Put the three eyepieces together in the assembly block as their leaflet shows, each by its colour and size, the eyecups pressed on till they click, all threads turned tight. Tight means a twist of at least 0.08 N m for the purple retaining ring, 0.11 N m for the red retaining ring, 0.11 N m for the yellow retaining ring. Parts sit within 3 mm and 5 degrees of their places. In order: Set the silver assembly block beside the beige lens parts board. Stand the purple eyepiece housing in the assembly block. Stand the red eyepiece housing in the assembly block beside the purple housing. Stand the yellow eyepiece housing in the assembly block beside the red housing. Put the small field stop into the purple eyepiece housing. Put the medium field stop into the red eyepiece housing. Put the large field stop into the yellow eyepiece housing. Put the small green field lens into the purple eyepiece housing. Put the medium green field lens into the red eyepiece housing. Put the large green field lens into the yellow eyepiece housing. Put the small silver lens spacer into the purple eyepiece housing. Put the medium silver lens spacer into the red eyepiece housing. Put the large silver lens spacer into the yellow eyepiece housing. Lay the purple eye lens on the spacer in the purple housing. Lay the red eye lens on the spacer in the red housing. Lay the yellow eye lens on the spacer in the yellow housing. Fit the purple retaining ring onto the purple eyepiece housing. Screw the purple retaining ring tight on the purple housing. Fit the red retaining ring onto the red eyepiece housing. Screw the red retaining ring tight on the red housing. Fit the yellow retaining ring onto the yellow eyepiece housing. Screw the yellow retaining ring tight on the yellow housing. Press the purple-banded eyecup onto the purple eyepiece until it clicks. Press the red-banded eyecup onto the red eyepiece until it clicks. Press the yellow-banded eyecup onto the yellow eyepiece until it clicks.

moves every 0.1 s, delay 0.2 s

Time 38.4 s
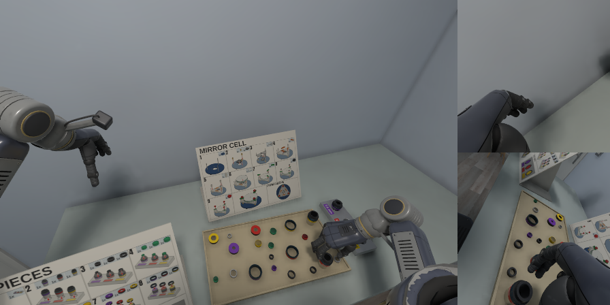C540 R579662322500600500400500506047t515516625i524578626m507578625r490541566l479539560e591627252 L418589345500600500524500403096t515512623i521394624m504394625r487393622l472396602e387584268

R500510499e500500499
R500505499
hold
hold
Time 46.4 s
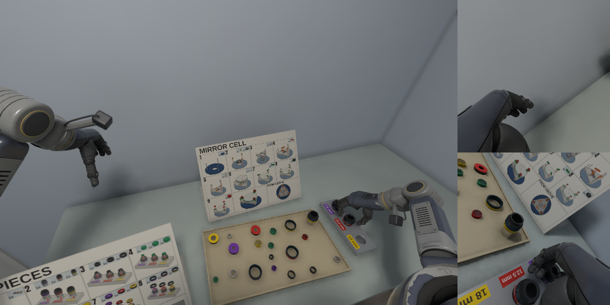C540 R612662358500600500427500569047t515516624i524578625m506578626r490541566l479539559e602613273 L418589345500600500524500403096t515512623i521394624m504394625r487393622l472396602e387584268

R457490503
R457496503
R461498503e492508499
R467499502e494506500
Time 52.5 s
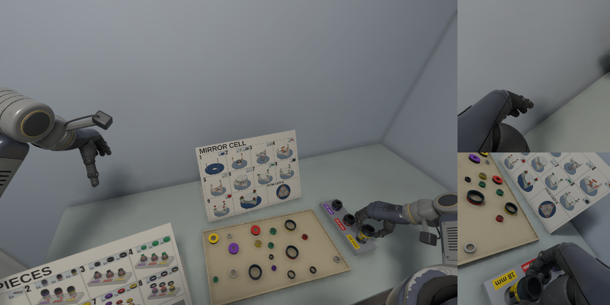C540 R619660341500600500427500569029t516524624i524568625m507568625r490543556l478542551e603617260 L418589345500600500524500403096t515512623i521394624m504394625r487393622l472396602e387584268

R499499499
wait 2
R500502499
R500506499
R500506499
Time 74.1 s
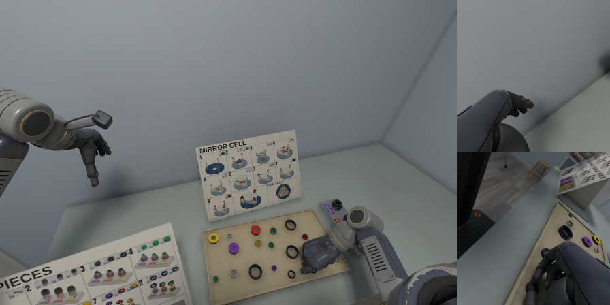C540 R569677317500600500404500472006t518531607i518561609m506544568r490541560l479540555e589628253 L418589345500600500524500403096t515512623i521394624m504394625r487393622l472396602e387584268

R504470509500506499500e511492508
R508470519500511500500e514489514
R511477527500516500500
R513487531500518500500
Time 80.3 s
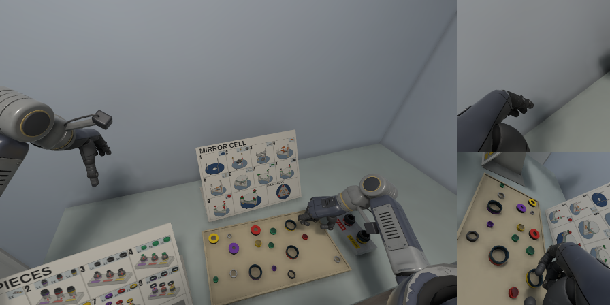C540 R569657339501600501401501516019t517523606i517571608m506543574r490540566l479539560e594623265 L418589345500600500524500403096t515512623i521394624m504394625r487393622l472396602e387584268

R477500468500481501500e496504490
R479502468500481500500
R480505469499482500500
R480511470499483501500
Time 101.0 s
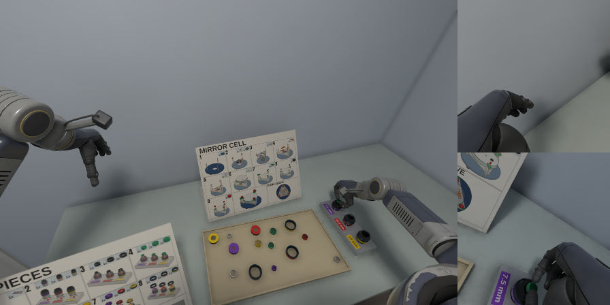C540 R611665375500600500498500600004t517532607i519558608m507544567r490541560l478540554e613598272 L418589345500600500524500403096t515512623i521394624m504394625r487393622l472396602e387584268

R500500499
R500501498
R499502498
R499503499
R500503499
R500502499
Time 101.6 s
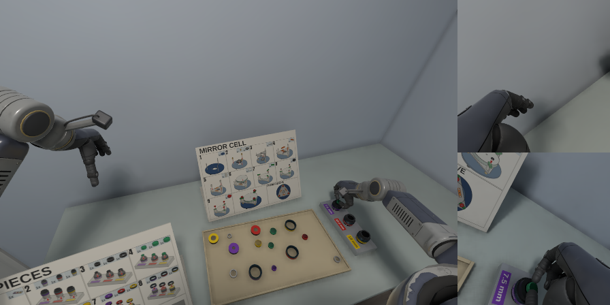C540 R611666375500600500498500600004t517532607i519558608m507544567r490541560l478540554e613598272 L418589345500600500524500403096t515512623i521394624m504394625r487393622l472396602e387584268

hold
R499500499
hold
hold
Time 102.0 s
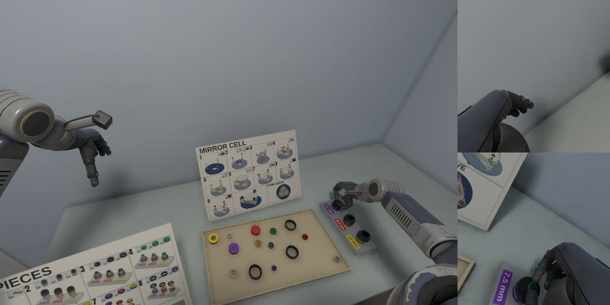C540 R611667375500600500498500600004t517533607i519558608m507544567r490541560l478540554e613599272 L418589345500600500524500403096t515512623i521394624m504394625r487393622l472396602e387584268

Rt500501499i500497499
Ri500499500
Rt500499500i500501500
Rt500497500i500502500
Rt500496500i500504500
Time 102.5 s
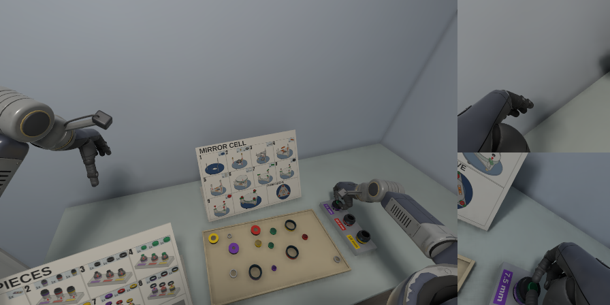C540 R611667375500600500498500600004t517533607i518559609m507544567r490541560l478540554e613599273 L418589345500600500524500403096t515512623i521394624m504394625r487393622l472396602e387584268

Rt500496500i499507500m500499503r500500502l500500502
Rm500499505r500499503l501499503
Rt500499500i499503499m500499505r500498503
Rm500500504r500499503l501499503
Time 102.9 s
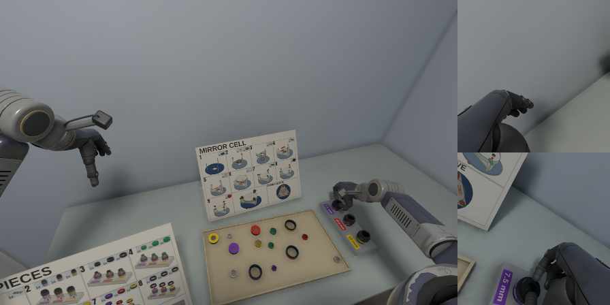C540 R611667375500600500498500600010t517528607i518564609m507544569r490541561l478540555e613599272 L418589345500600500524500403096t515512623i521394624m504394625r487393622l472396602e387584268

hold
Rr500500502
Rr500500502
hold
R499497498t500498500i500503500
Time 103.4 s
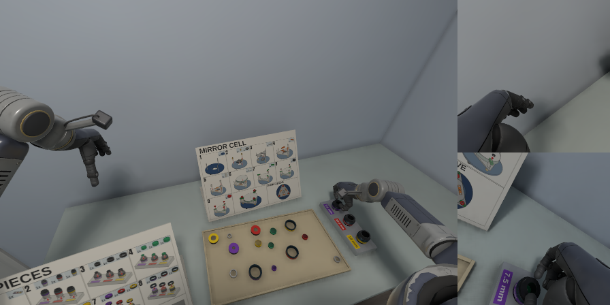C540 R611667375500600500498500600011t517528607i517565608m507543574r490540566l479538559e613599273 L418589345500600500524500403096t515512623i521394624m504394625r487393622l472396602e387584268

R497487497
R493477495
R480476489
R465480481500499500500e507493486
R455488476500498500500e504498485
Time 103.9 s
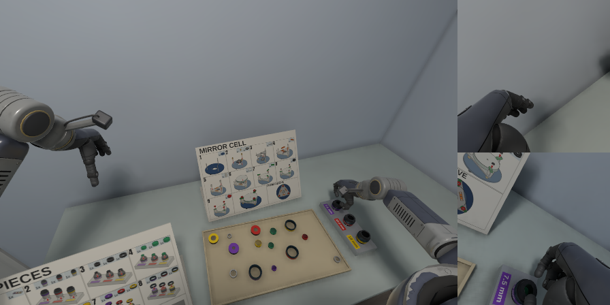C540 R608661374500600500498500600015t517526607i517568608m507543574r490540566l479539559e615596269 L418589345500600500524500403096t515512623i521394624m504394625r487393622l472396602e387584267

R452496474500498500500e500506486
R452499474e496511490
R452499474499498500500e495513491
R452500474e493514493
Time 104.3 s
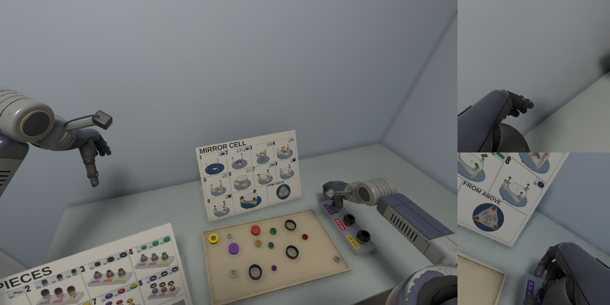C540 R589657364500600501495499600015t517526607i517568608m507543574r490540566l479539559e616598262 L418589345500600500524500403096t515512623i521394624m504394625r487393622l472396602e387584268

R452500475500498500500e492515495
R452499474500498500500e490516498
R451499474500498501500e489518500
R452500474500498501500e487518503
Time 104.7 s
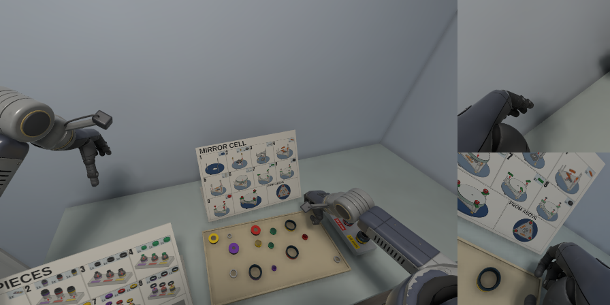C540 R568657353501600501493499600015t517526607i517568608m507543574r490540566l479539559e612605259 L418589345500600500524500403096t515512623i521394624m504394625r487393622l472396602e387584268

R453502475499498500500
R458510477
R465519481500499500500
R477525487
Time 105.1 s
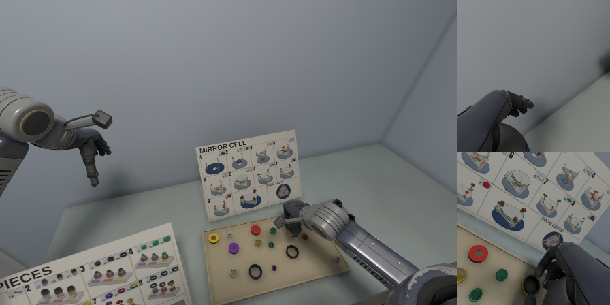C540 R547657342500600500490500600015t517526607i517568608m507543574r490540566l479539559e606614260 L418589345500600500524500403096t515512623i521394624m504394625r487393622l472396602e387584268

R489528493500499500500
R496524497
R499517498
R501509499
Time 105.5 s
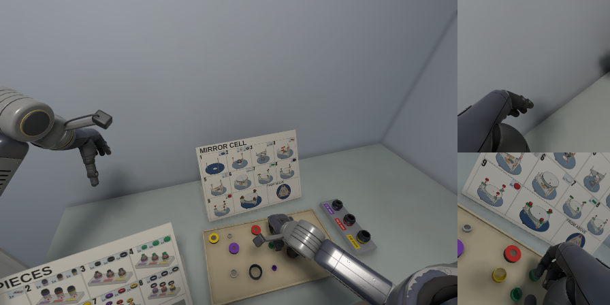C540 R539669337500600500489500599015t517526607i517568608m507543574r490540566l479539559e601619258 L418589345500600500524500403096t515512623i521394624m504394625r487393622l472396602e388584268

hold
hold
hold
hold
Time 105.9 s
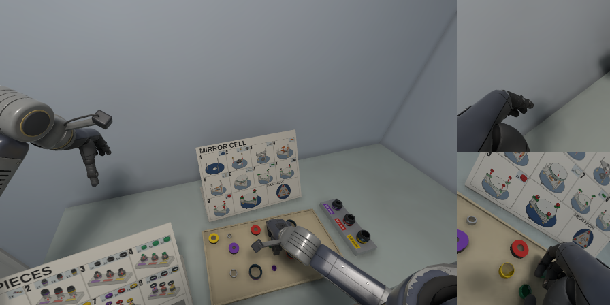C540 R539672337500600500489500599015t517526607i517568608m507543574r490540566l479539559e601619258 L418589345500600500524500403096t515512623i521394624m504394625r487393622l472396602e387584268

hold
R501500499
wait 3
R500506499
R500513499
R500513499
R501510499
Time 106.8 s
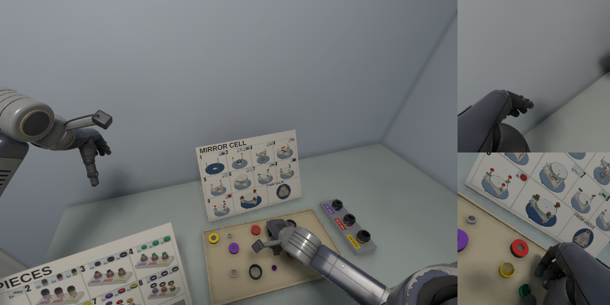C540 R539674337500600500489500599015t517526607i517568608m507543574r490540566l479539559e600619257 L418589345500600500524500403096t515512623i521394624m504394625r487393622l472396602e387584268

R501505499
hold
hold
Rt500505500i500496500
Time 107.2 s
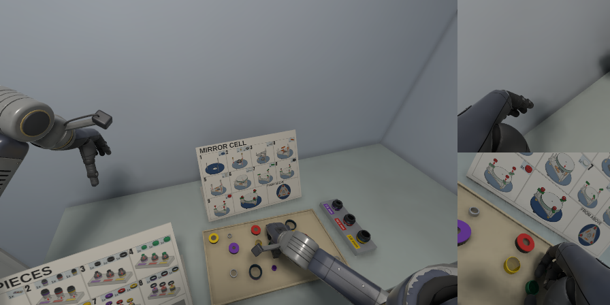C540 R539678337500600500489500599015t517526607i517568608m507543574r490540566l479539559e600620257 L418589345500600500524500403096t515512623i521394624m504394625r487393622l472396602e387584268

Ri500495500
Ri500495500
Ri500495500
Rt500501500i501495500
Rt500501500i501495500
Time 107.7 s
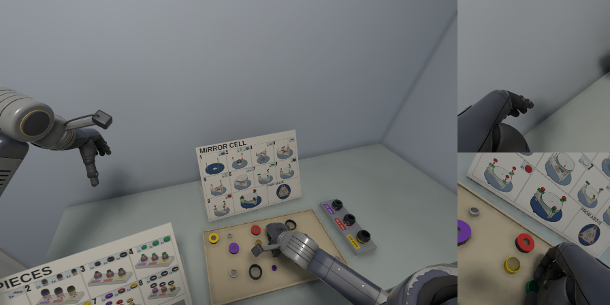C540 R539678337500600500489500599008t517530607i518564608m507543574r490540566l479539559e600620257 L418589345500600500524500403096t515512623i521394624m504394625r487393622l472396602e387584268

Rt500498499i500499499
Rt500502498i500498498m500500499r500501499l500501499
Ri500498498m500500497r500500497l501501498
Rt501504498i501496498l501501497
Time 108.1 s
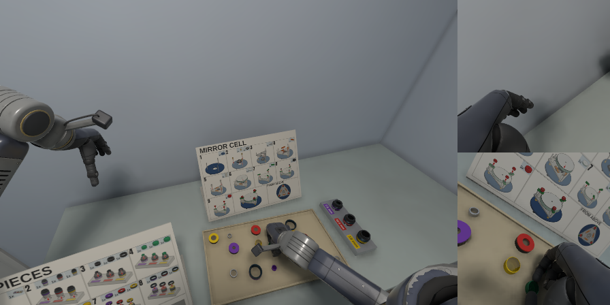C540 R539678337500600500489500599007t517530607i518560608m507543574r490540566l479539559e600620257 L418589345500600500524500403096t515512623i521394624m504394625r487393622l472396602e387584268

Rm500500497r500500497
Ri501495498m500500497r500500497l500500498
Rm500500497r500500497l500500498
R500499499m500500497r500500497l500500498
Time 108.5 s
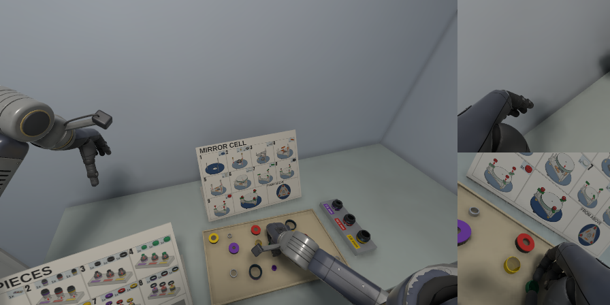C540 R539678337500600500489500599006t518531606i518561608m507544570r490540563l479540556e600620257 L418589345500600500524500403096t515512623i521394624m504394625r487393622l472396602e387584268

R500493499
R500486499t499503498m500500497r500501497l500501498
R502479500500501500500
R505473503500502500500
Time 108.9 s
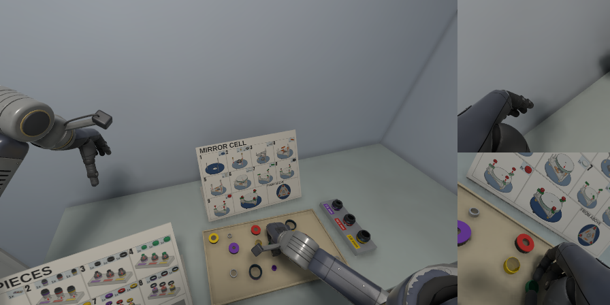C540 R539676337500600500489500599006t518531606i518561608m507544567r490540560l479540554e600619257 L418589345500600500524500403096t515512623i521394624m504394625r487393622l472396602e387584268

R513470508500505500500m500501498r500501499l500501499
R522472515500509500500e505493509
R532480522500512500500
R538488527500515500500r500501499
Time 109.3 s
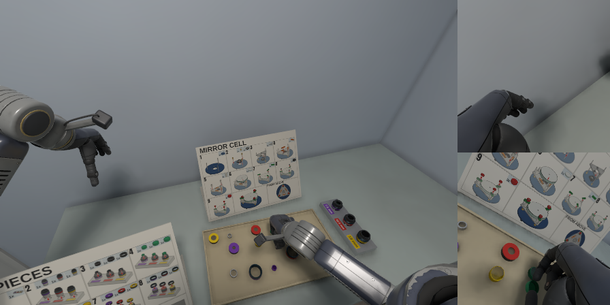C540 R543664340500600500495500600006t518531606i518561608m507544564r490541558l478541552e602617259 L418589345500600500524500403096t515512623i521394624m504394625r487393622l472396602e387584268

R542495528500516500500
R543499527500516500500
R546500524500515500500e504495508
R547499519500512500500e507492505
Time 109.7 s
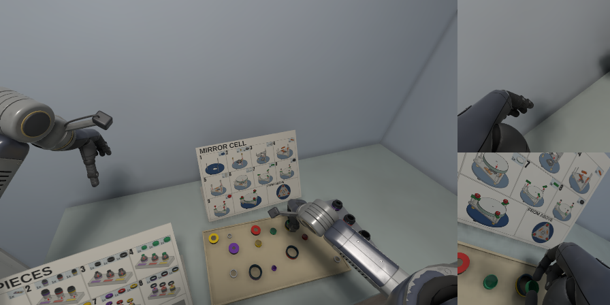C540 R560660352500600500517500599007t518531606i518561608m507545564r490542557l478541552e602617263 L418589345500600500524500403096t515512623i521394624m504394625r487393622l472396602e387584268

R550499512501510499500e508492498
R551499506501508499500e508492493
R552499501501505500500e509491489
R551499497500503500500e510490487
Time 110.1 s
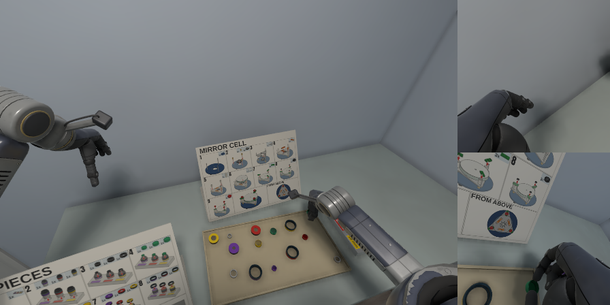C540 R581660360500600500534500594007t518531606i518561608m507545564r490542557l478541552e606613262 L418589345500600500524500403096t515512623i521394624m504394625r487393622l472396602e387584267

R548500495500502500500e509491488
R544501495e508491490
R537503495500501499500e506493493
R529504496500502499500e503495495
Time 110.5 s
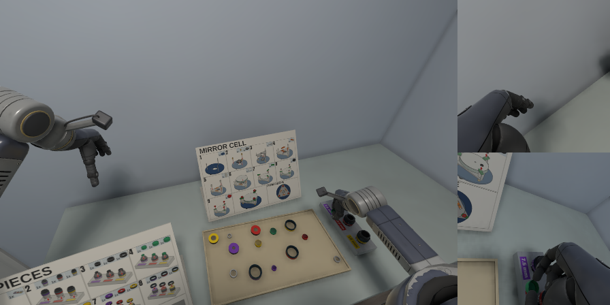C540 R603660359500600500539500592007t518531606i518561608m507545564r490542557l478541552e610609257 L418589345500600500524500403096t515512623i521394624m504394625r487393622l472396602e387584268

R519506497
R511508497
R504506498
hold
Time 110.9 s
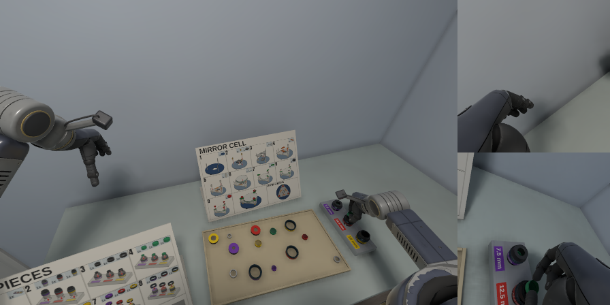C540 R614663358500600500540500592007t518531606i518561608m507545564r490542557l478541552e610608255 L418589345500600500524500403096t515512623i521394624m504394625r487393622l472396602e387584268

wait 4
R499499499
hold
hold
R499500499
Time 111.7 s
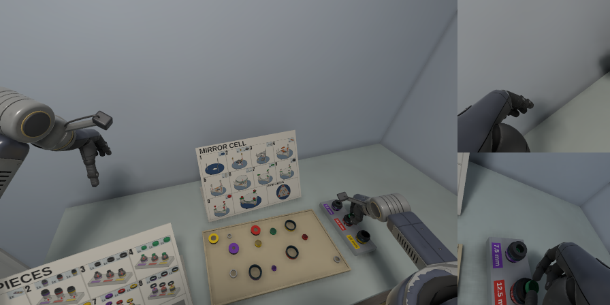C540 R615664358500600500540500592007t518531606i518561608m507545564r490542557l478541552e610608255 L418589345500600500524500403096t515512623i521394624m504394625r487393622l472396602e387584268

R499501499
R499503499
R499504499
R499503499
R500502499
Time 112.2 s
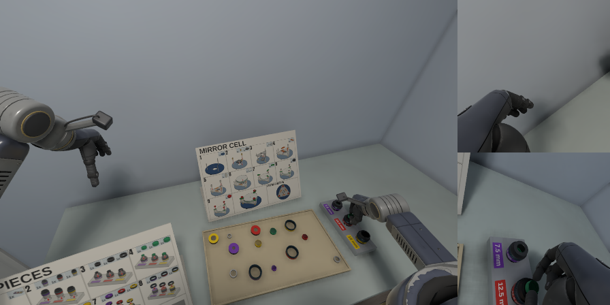C540 R615665358500600500540500592007t518531606i518561608m507545564r490542557l478541552e610609255 L418589345500600500524500403096t515512623i521394624m504394625r487393622l472396602e387584268

hold
hold
hold
Rt500501499i501497499
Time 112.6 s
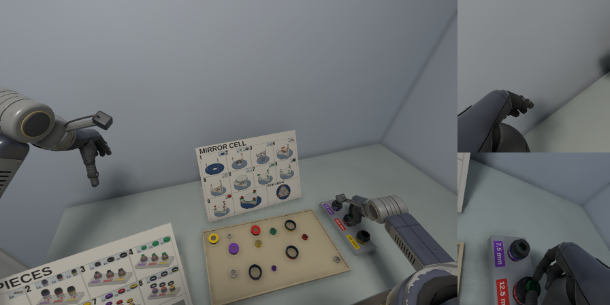C540 R615667358500600500540500592007t518531606i518561608m507545564r490542557l478541552e609609255 L418589345500600500524500403096t515512623i521394624m504394625r487393622l472396602e387584268

Rt500500499i500499500
Rt500498500i500502500
Rt500497500i499503500
Rt500495501i500505500
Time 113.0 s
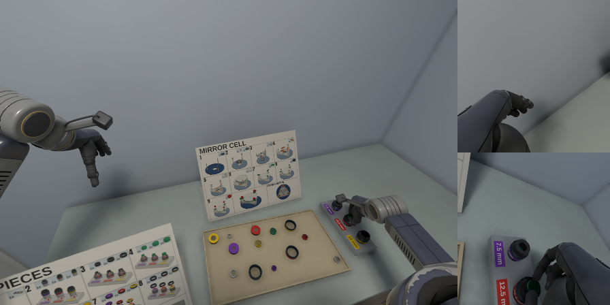C540 R615666358500600500540500592007t517531606i518562608m507545564r490542557l478541552e609609255 L418589345500600500524500403096t515512623i521394624m504394625r487393622l472396602e387584268

Ri499505500m500499505r500498503l500500502
Rt500498500m500499507r500498506l501498505
Rm500499507r500499506l500499504
Rm500500506r500500504
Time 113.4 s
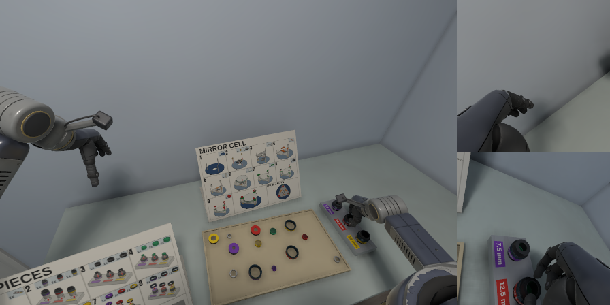C540 R615666358500600500540500592014t517526607i517567608m507544568r490540559l478541554e609609255 L418589345500600500524500403096t515512623i521394624m504394625r487393622l472396602e387584268

Rr500500502l500500502
Rr500500502
Rr500500502
Rm500500501r500500502l500500501
R498494498t499497500i499503500l500500501
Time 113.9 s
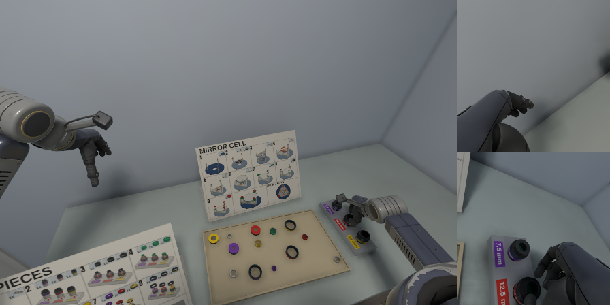C540 R615666358500600500540500592014t518526606i517568608m507543573r490540564l478540558e609609255 L418589345500600500524500403096t515512623i521394624m504394625r487393622l472396602e387584268

R496484498
R488478498i500502500l501499501
R472479496l501499501e502498501
R460484495e498503503
